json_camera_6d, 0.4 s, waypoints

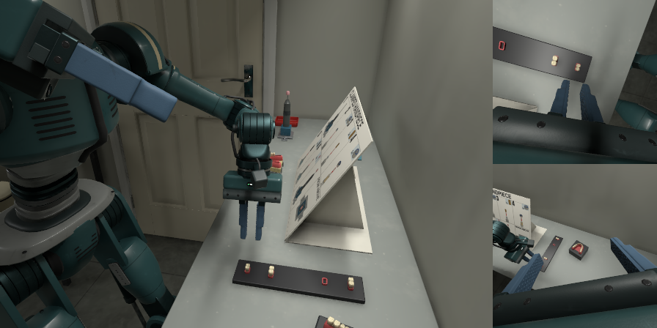R -84 -60 302, 82 44 37, 29 23 -93, 110. L 10 138 662, -4 98 20, -99 -6 14, 19. Base. Camera 504, -1 -89 -45
{"right": {"position": [-0.084, -0.060, 0.302], "rotation": [0.490, -0.869, -0.066, 0.290, 0.233, -0.928], "gripper": 0.110}, "left": {"position": [0.010, 0.138, 0.662], "rotation": [-0.145, 0.192, -0.971, -0.989, -0.065, 0.135], "gripper": 0.019}, "base": [0.000, 0.000, 0.000]}

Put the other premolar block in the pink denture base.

{"right": {"position": [-0.084, -0.059, 0.302], "rotation": [0.490, -0.869, -0.066, 0.290, 0.234, -0.928], "gripper": 0.110}, "left": {"position": [0.003, 0.179, 0.645], "rotation": [-0.204, 0.179, -0.962, -0.978, -0.078, 0.193], "gripper": 0.019}, "base": [0.000, 0.000, 0.000]}
